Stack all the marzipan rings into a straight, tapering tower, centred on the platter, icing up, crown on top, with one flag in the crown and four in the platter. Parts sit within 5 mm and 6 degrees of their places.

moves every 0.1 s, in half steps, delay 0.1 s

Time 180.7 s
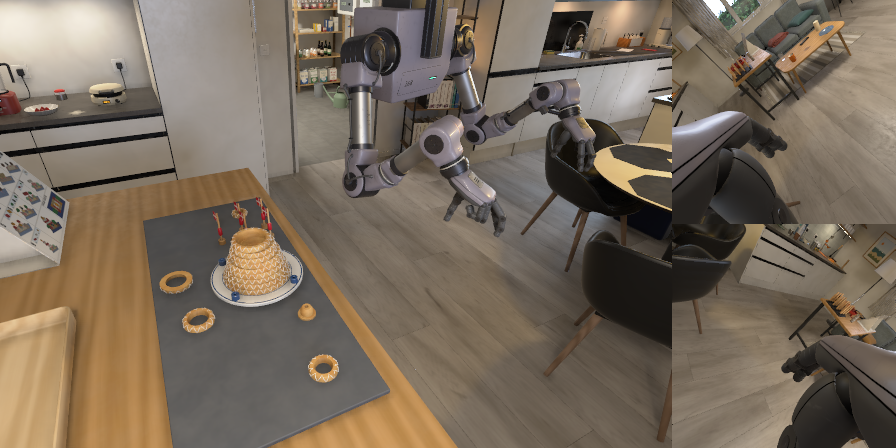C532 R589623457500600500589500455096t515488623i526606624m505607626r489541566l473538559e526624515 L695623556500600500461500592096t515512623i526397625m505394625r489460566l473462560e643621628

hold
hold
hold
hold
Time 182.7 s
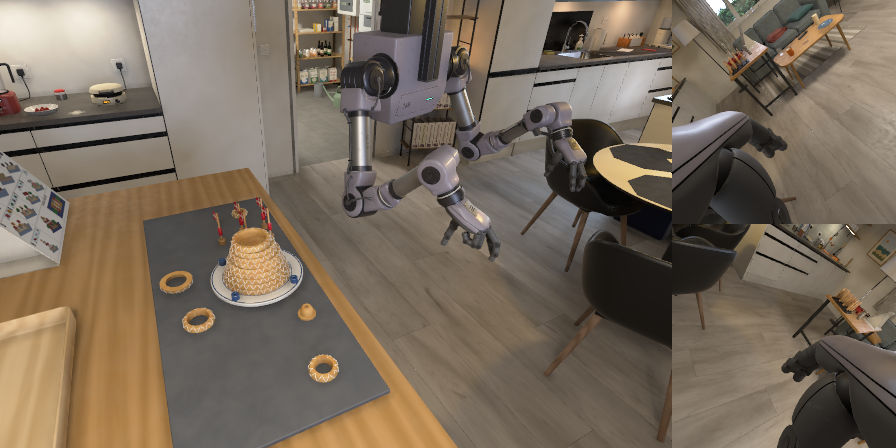C532 R589643457500600500589500455096t515488623i526606624m505607626r489541566l473538559e525644516 L695644556500600500461500592096t515512623i526397625m505394625r489460566l473462560e642642628

R500542500e500544500 L500540500e500544500
R500542500e500542500 L500542500e500542500
R500544500e500544502 L500544500e498544501
R500542500e500542500 L500544500e500542500
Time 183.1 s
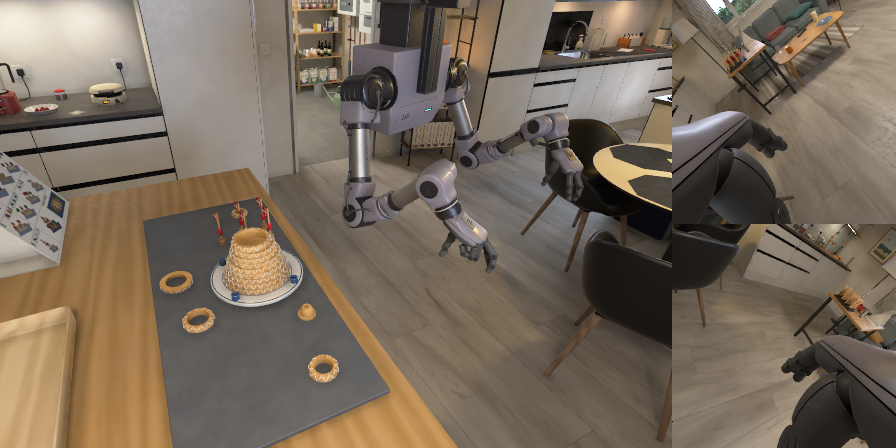C532 R589652457500600500589500455096t515488623i526606624m505607626r489541566l473538559e525653516 L695652556500600500461500592096t515512623i526397625m505394625r489460566l473462560e642651628

R500544500e500542500 L500544500e500542500
R500542500e500542500 L500542500e500542500
R500540500e500542500 L500540500e500542500
R500540500e500542498 L500540500e500542500
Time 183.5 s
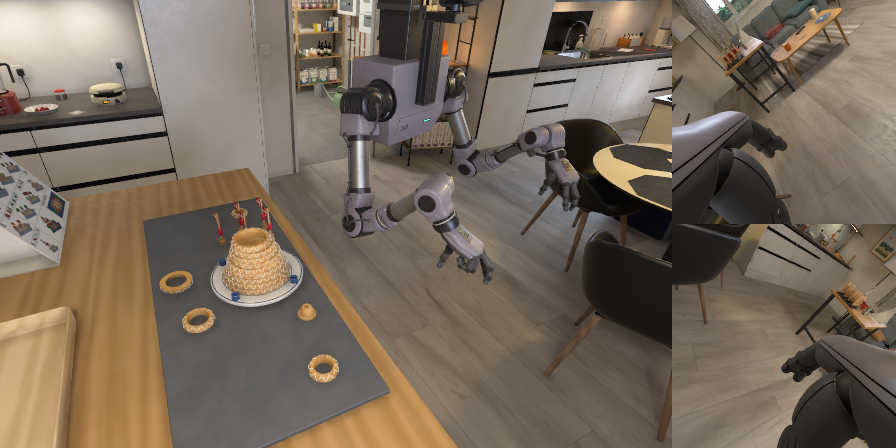C532 R589662457500600500589500455096t515488623i526606624m505607626r489541566l473538559e525662516 L695662556500600500461500592096t515512623i526397625m505394625r489460566l473462560e642660628

R500540500e500542498 L500540500e502542500
R500544500e500542500 L500544500e500542500
R500544500e500542500 L500544500e500542500
R500542500e500542500 L500542500e500542500
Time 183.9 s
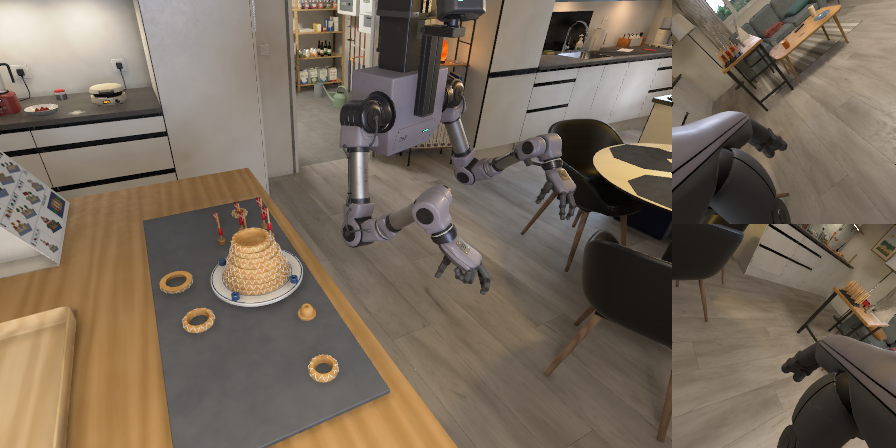C532 R589670457500600500589500455096t515488623i526606624m505607626r489541566l473538559e525671516 L695670556500600500461500592096t515512623i526397625m505394625r489460566l473462560e642668628

R500540500e500542500 L500540500e500542500
R500540500e500542500 L500540500e500542500
R500542500e500542500 L500542500e500542500
R500540500e500542500 L500540500e500542500
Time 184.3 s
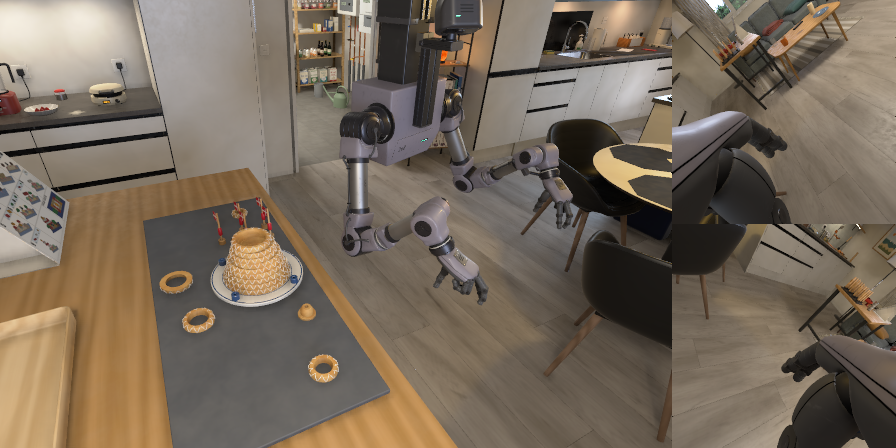C532 R589679457500600500589500455096t515488623i526606624m505607626r489541566l473538559e525680516 L695679556500600500461500592096t515512623i526397625m505394625r489460566l473462560e642677628

R500542500e500542500 L500542500e500542500
R500542500e500544500 L500542500e500544500
R500546500e500544500 L500544500e500544500
R500542500e500544500 L500542500e500544500
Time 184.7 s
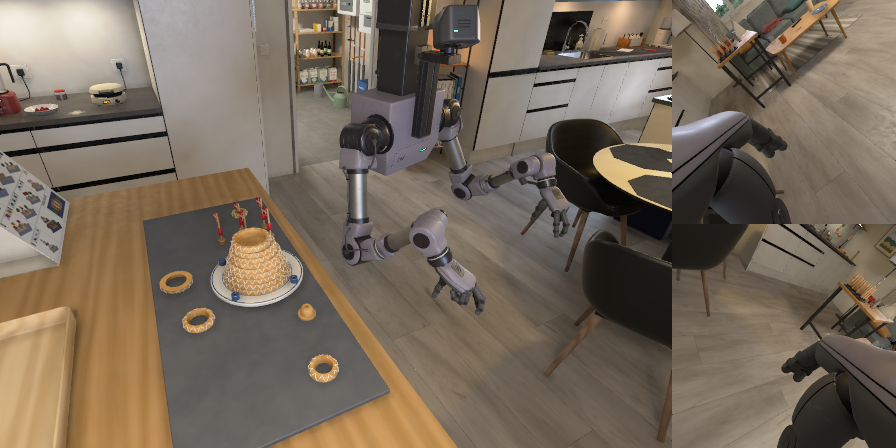C532 R589688457500600500589500455096t515488623i526606624m505607626r489541566l473538559e525689516 L695688556500600500461500592096t515512623i526397625m505394625r489460566l473462560e642686628

R500542500e500542500 L500542500e500542500
R500542500e500542500 L500544500e500542502
R500544500e500542500 L500544500e500542502
R500544500e500542500 L500544500e500544500
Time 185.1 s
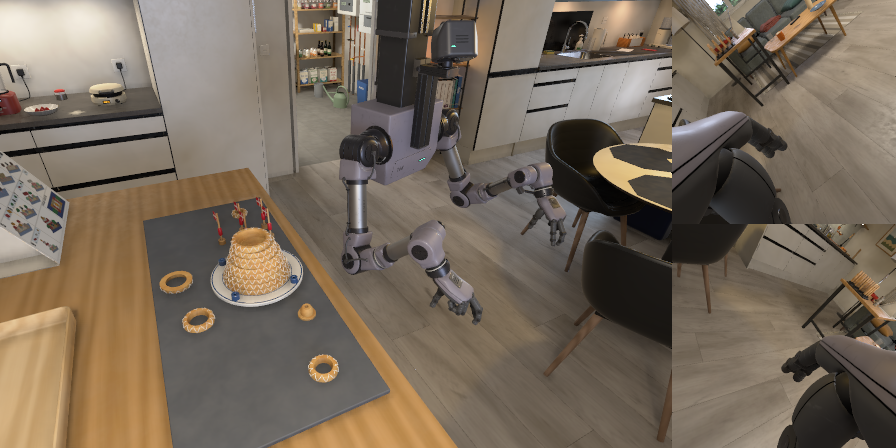C532 R589697457500600500589500455096t515488623i526606624m505607626r489541566l473538559e525698516 L695697556500600500461500592096t515512623i526397625m505394625r489460566l473462560e642695628

R500540500e500542500 L500540500e500542500
R500540500e500542500 L500540500e500542500
R500542500e500542500 L500542500e500542500
R500542500e500542500 L500542500e500542500
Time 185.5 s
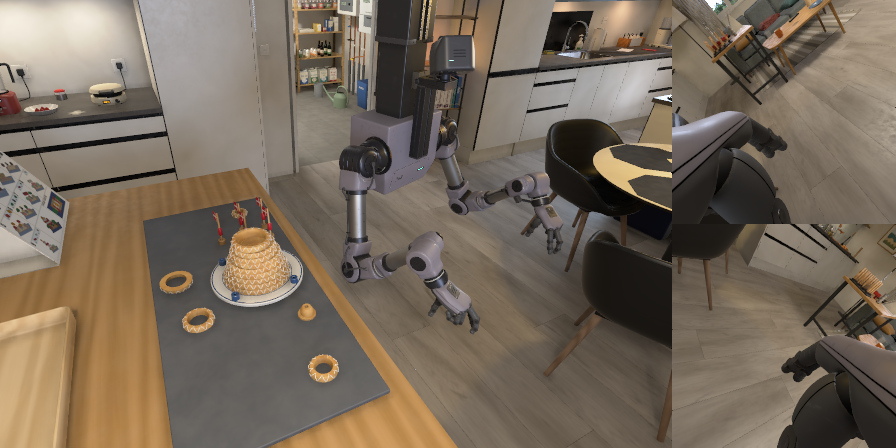C532 R589706457500600500589500455096t515488623i526606624m505607626r489541566l473538559e525706516 L695706556500600500461500592096t515512623i526397625m505394625r489460566l473462560e642704628

R500542500e500542500 L500542500e500542500
R500540500e500542498 L500540500e500542500
R500542500e500542500 L500542500e500542500
R500540500e500542498 L500540500e500542500
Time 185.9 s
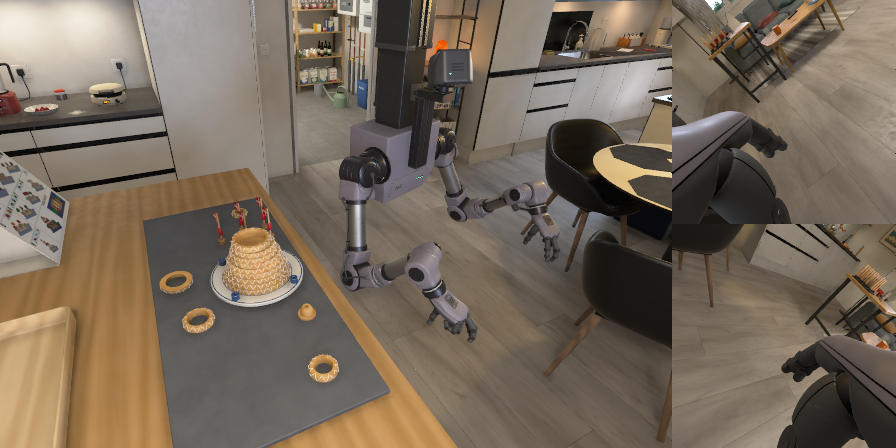C532 R589715457500600500589500455096t515488623i526606624m505607626r489541566l473538559e525715516 L695715556500600500461500592096t515512623i526397625m505394625r489460566l473462560e642713628

R500536500e501540496 L500534500e504540499
R500528500e504538493 L500528500e507538498
R500520500e501528494 L500520500e504528499
R500514500e500518498 L500516500e502518500
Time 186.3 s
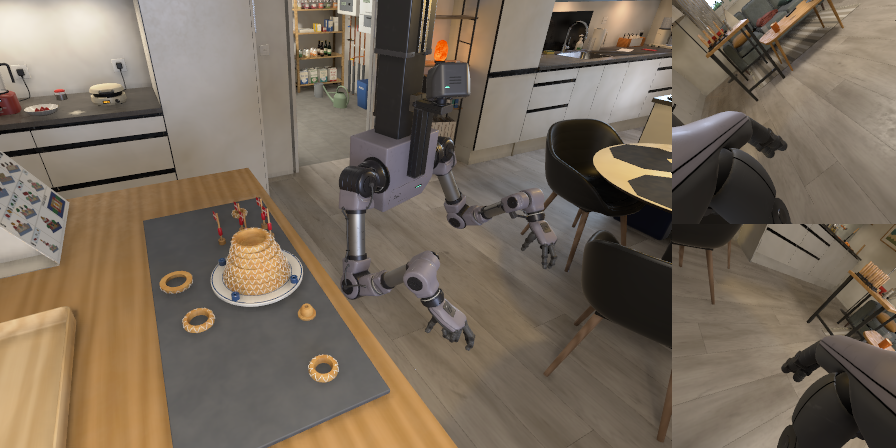C532 R589722457500600500589500455096t515488623i526606624m505607626r489541566l473538559e525723515 L695722556500600500461500592096t515512623i526397625m505394625r489460566l473462560e643721628

R500508500
hold
hold
hold
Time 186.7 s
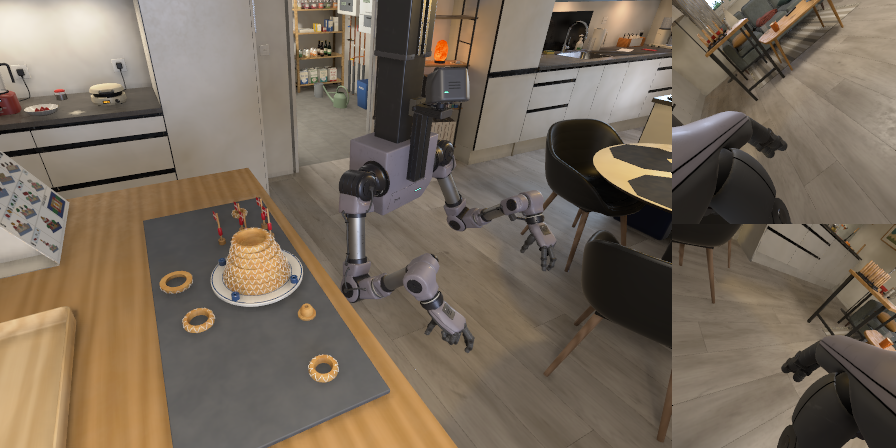C532 R589723457500600500589500455096t515488623i526606624m505607626r489541566l473538559e525724515 L695723556500600500461500592096t515512623i526397625m505394625r489460566l473462560e643721628

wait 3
R500504500 L500504500
R500510500e500510500 L500512500e500510500
R500520500e500522500 L500522500e500522500
R500532500e500534498 L500530500e502534499
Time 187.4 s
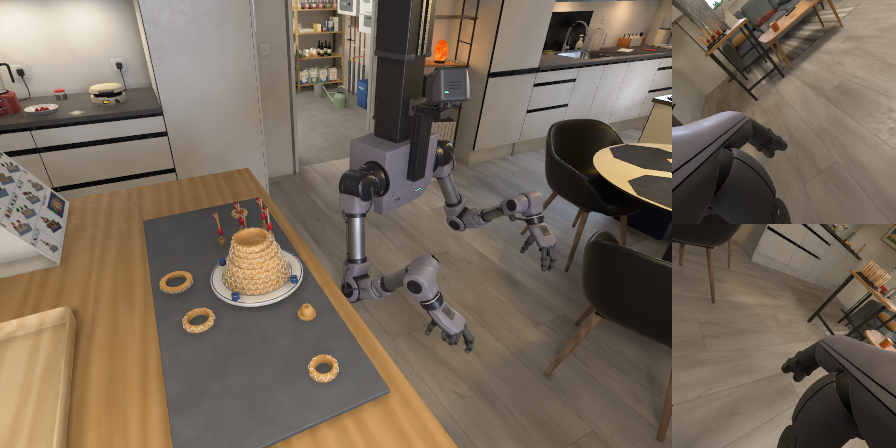C532 R589724457500600500589500455096t515488623i526606624m505607626r489541566l473538559e525726515 L695725556500600500461500592096t515512623i526397625m505394625r489460566l473462560e643724628

R500540500e500540500 L500538500e500540498
R500548500e499546504 L500548500e498546501
R500556500e496546507 L500556500e493546502
R500552500e497544505 L500552500e496546501
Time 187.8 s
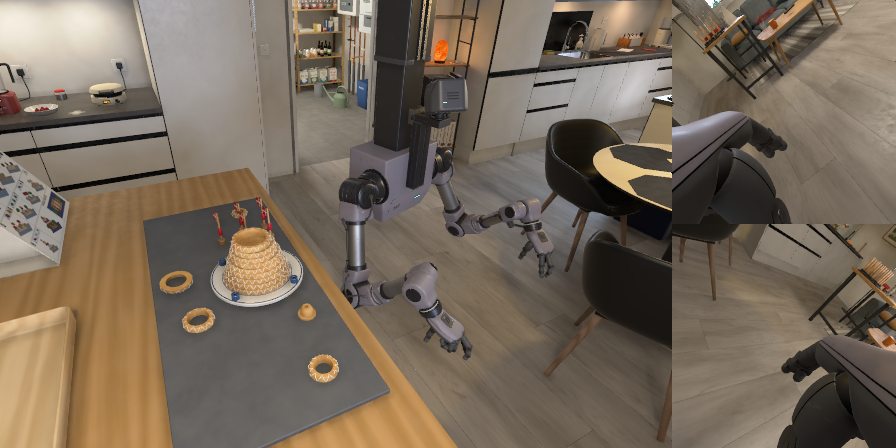C532 R589733457500600500589500455096t515488623i526606624m505607626r489541566l473538559e525735515 L695733556500600500461500592096t515512623i526397625m505394625r489460566l473462560e642732628

R500546500e500544502 L500546500e498544500
R500540500e500542500 L500540500e500542500
R500542500e500542500 L500542500e500542500
R500540500e500542500 L500540500e500542500
